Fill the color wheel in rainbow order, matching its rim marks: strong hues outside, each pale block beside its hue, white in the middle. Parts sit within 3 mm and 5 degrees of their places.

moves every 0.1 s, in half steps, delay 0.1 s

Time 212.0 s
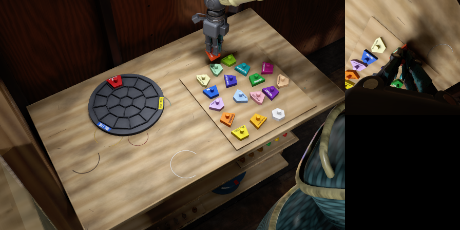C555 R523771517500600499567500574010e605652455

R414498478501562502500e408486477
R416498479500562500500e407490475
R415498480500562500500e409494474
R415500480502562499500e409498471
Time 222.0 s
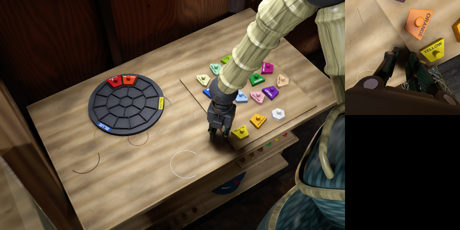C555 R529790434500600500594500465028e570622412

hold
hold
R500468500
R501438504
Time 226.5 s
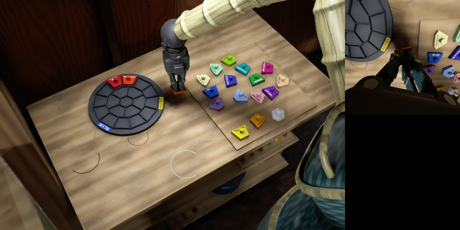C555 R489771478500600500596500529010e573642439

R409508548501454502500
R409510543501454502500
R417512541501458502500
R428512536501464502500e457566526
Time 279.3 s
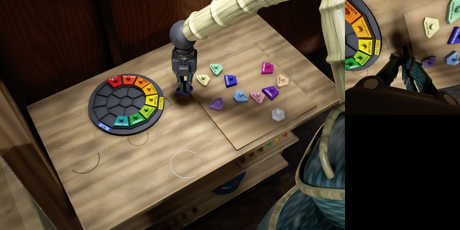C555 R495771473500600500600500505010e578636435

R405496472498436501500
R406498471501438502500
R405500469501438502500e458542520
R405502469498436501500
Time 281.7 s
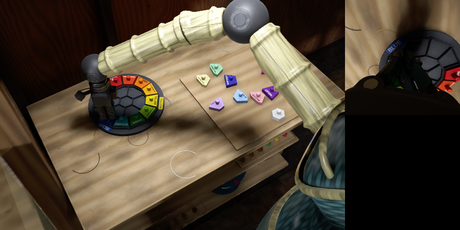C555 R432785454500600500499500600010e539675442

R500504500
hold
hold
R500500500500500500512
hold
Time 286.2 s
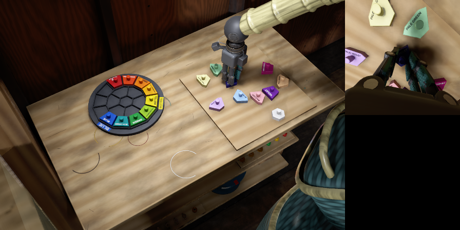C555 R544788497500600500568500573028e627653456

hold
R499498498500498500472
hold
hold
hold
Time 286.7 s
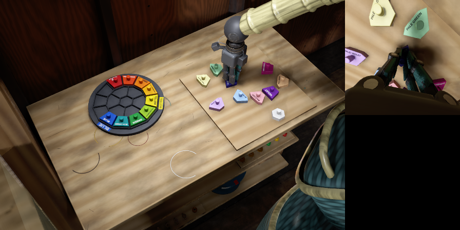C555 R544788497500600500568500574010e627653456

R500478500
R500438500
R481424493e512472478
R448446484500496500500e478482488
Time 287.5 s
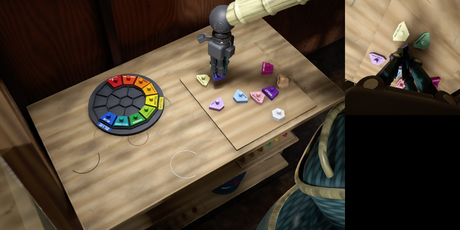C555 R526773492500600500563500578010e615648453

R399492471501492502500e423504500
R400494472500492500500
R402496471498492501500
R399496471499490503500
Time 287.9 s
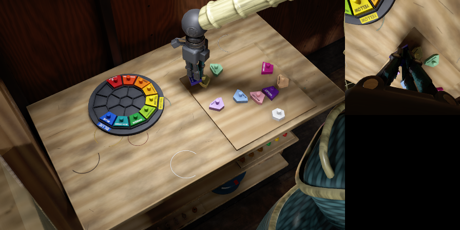C555 R505771486501600500558499581010e597649452

R399498471501490502500e423516496
R400498472501492502500e425520495
R402500471500492500500e422520491
R402500471500492500500e421522490
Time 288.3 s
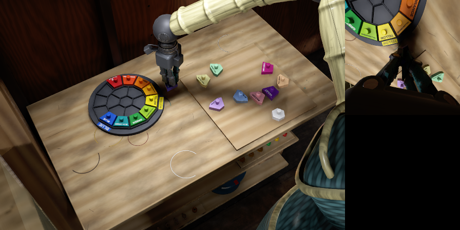C555 R482771480501600500553500585010e579653451

R400502472501492502500e422524487
R400504472501492502500e422528484
R402502471501490502500e422532484
R402502471501490502500
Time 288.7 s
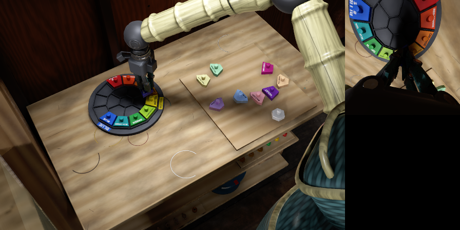C555 R460771474501600500547500588010e561659447

R400506472499492503500
R400508472500492500500
R406510474501492502500
R414510475501492502500e435546478
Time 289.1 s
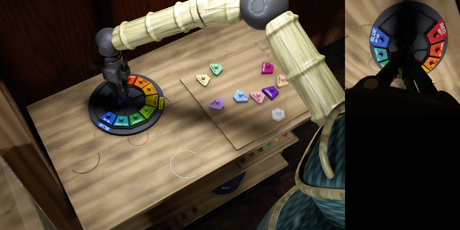C555 R438773467501600500541500591010e543668441

R432510480501492502500
R451510487501494502500
R471506493
R491502497500498500500
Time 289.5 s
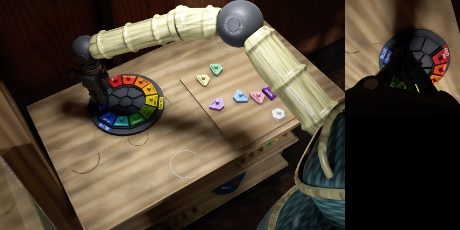C555 R425775464500600500536500593010e534675438

R500500500
hold
hold
hold
hold
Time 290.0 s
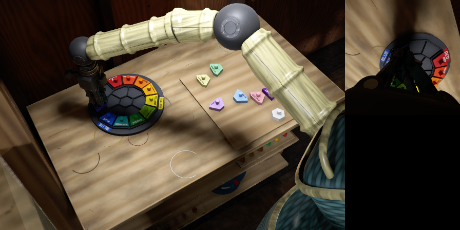C555 R424775463500600500536500593010e533676438

hold
R501500502
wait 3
R501520497500504500500
R501542497500508500500
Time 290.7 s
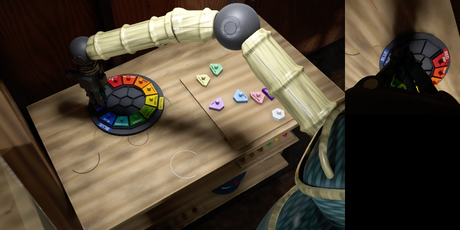C555 R424776464500600500536500593010e533676438

R500548500500506500500
R500536500
R502522499
R500514500
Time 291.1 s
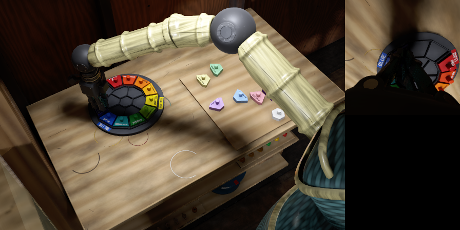C555 R424785463501600500539500592010e531680438

R500508500
hold
hold
R500500500500500500512
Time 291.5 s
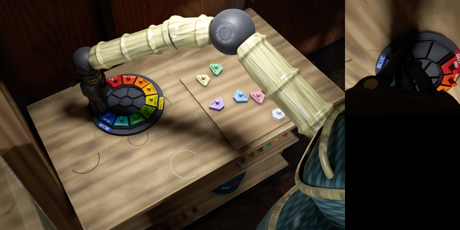C555 R424786464500600500539500592010e531680438

hold
hold
hold
R500482500e508492502
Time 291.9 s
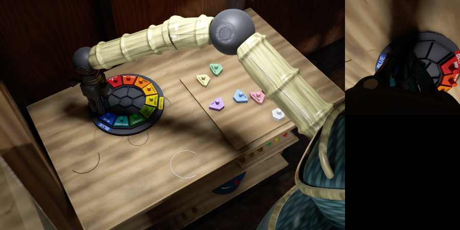C555 R424786464500600500539500592022e531680439

R500450500e513476498
R521440503500502500506e530458502
R558460505e554448517
R590482510500500500500e576444529
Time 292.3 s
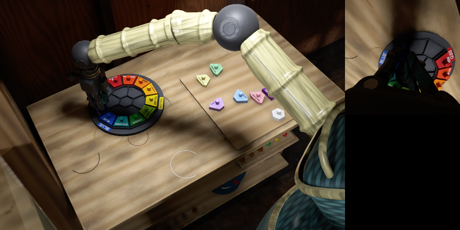C555 R428777464500600500540500592027e538672440

R604488513
R609490512
R609492512
R610494514e590460524
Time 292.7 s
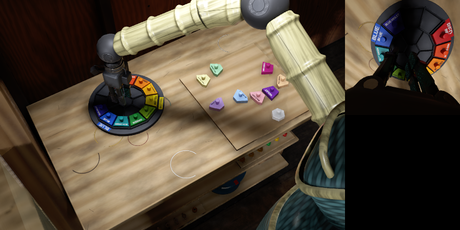C555 R450775467499600501540500592028e557660445

R611494513e592466523
R611496513e591466519
R609496512e588468514
R610498514e589472511
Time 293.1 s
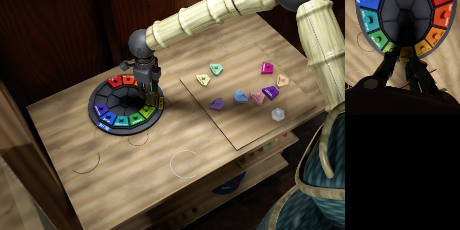C555 R475774469499600500540500592028e577652450

R610498514e590478510
R610498514e594480508
R609498512e592482504
R609498512e592484501
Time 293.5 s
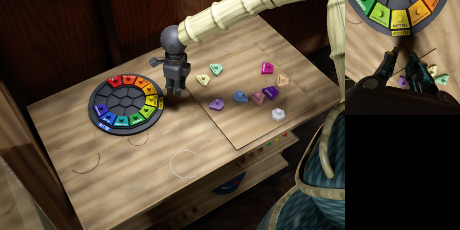C555 R499774472499600500540500592028e598647451

R610498514e595488499
R610500514e596492496
R610500514e597494494
R610500514e598498493
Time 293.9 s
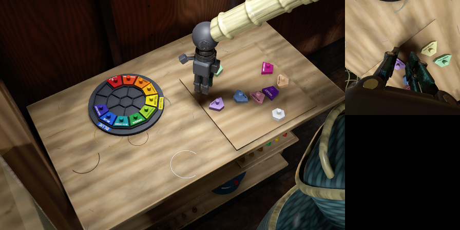C555 R523774475499600500540500592028e620645451

R609502512e599502490
R608502515e598504485
R608502515e599508483
R610504514e599512480
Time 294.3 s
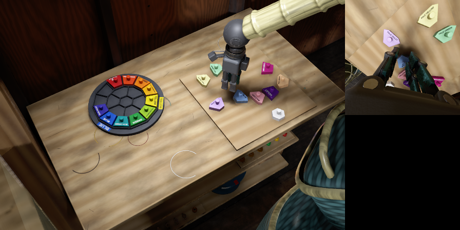C555 R547774478499600500540500592028e643647448

R610504514e599514475
R605506514e595516473
R597508513e583518474
R579508510e564516477
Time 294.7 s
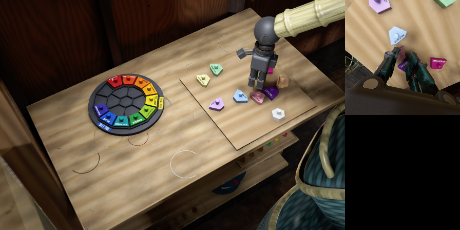C555 R570776481499600500540501592028e665651442

R554506510e542510484
R532504505
hold
R503500501
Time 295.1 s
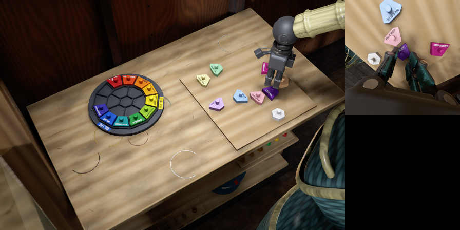C555 R581777482499600500540500592028e672653440

hold
hold
R501522502
R501544502
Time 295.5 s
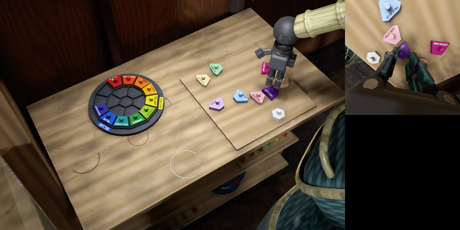C555 R581778482500600500540500592028e670653441

R501546502e487516520
R500536500e494516516
R501522497
R499514498
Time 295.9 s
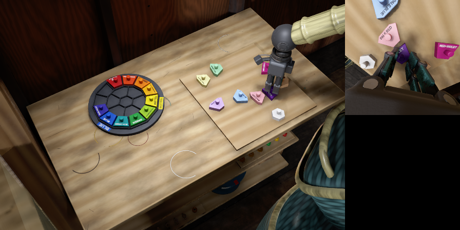C555 R581787483500600500540500592028e668656444

hold
hold
hold
hold
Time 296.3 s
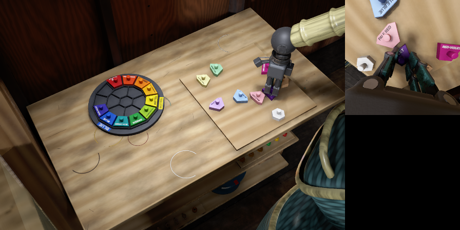C555 R581788483500600500540500592028e668656445

R499500498
hold
R498500497
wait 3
R500500500500500500472
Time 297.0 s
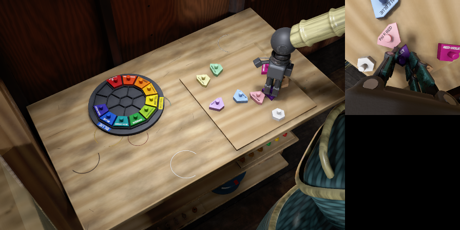C555 R581788482500600500540500592028e667656445

hold
hold
hold
hold
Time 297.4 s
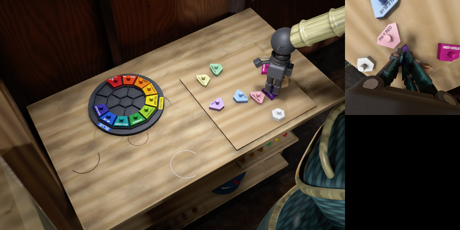C555 R581788482500600500540500592010e667656445

hold
R499476498
R499438498e523482473
R480426499500502500500e508476476
R446448498500508500500e464472500
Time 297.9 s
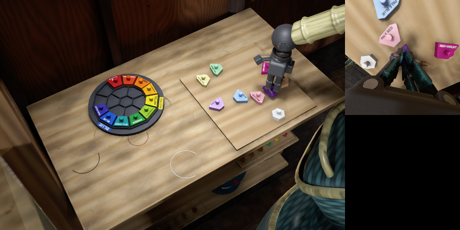C555 R581780482500600500540500592010e670653441

R417474497499510498500e426472518
R401484496500510500500e408474525
R397486493501512502500e406478524
R396488495501512502500e404482522
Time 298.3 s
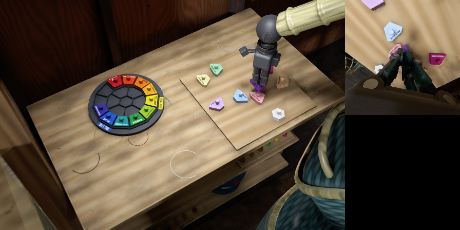C555 R562774481501600500547500588009e650646445

R395492497499510503500
R394494496499512503500
R396494495501512502500
R396494495500510500500e406498510
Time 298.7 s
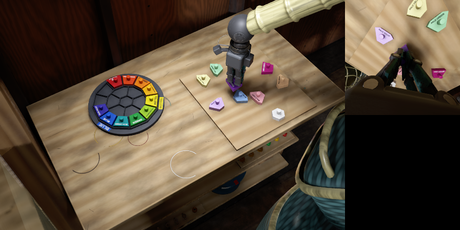C555 R540772480501600500554500584009e627643448

R397496496499512503500e411506511
R397498496499512503500e409506507
R397498496501510502500e408506503
R394498496501510502500e407510501
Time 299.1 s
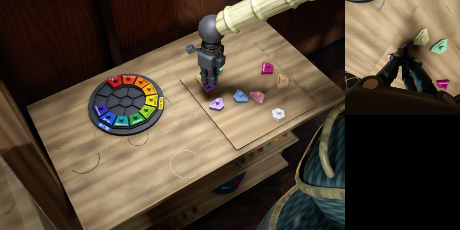C555 R517771479500600499561500579009e607644450

R397498496501512502500e410512497
R397498496501512502500e410514495
R396500495501512502500e412518494
R396500495501512502500e412520494
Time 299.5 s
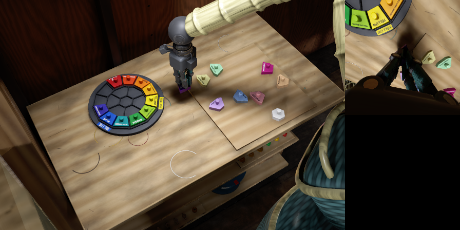C555 R494771479500600500568500573009e586648449

R398502498501510502500e412524491
R398502498501510502500e414528490
R397502496500512500500e415532487
R397502496501512502500e415534484
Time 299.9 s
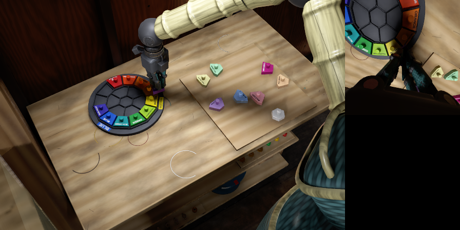C555 R471772478501600500574500567009e567654447

R397504496501510502500e416538481
R399504495501510502500e417542480
R397506496501512502500e416548479
R397508496501512502500e417554476
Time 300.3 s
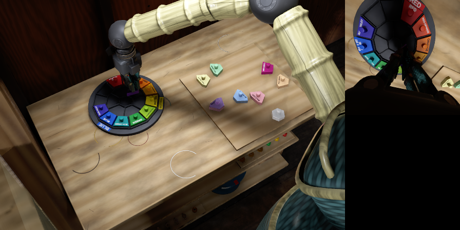C555 R448772477500600500579500561009e548664442

R402508497501512502500e421556475
R411508496503510501500e429556475
R428508497501510502500e440550478
R448508498501508502500e457538483
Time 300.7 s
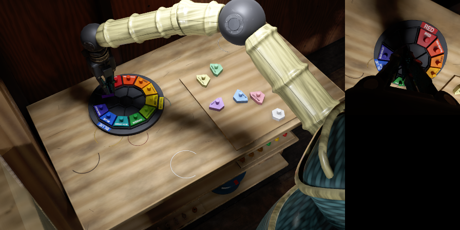C555 R427774475501600500584500554009e531676437

R471506500
R489502502
hold
hold
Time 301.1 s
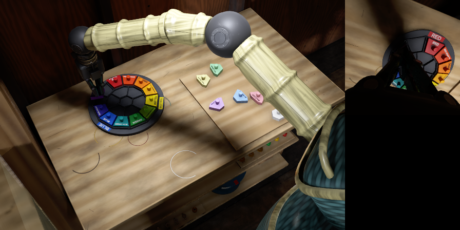C555 R422775476500600500586500552009e528680435

hold
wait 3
R503498501
hold
R500498500
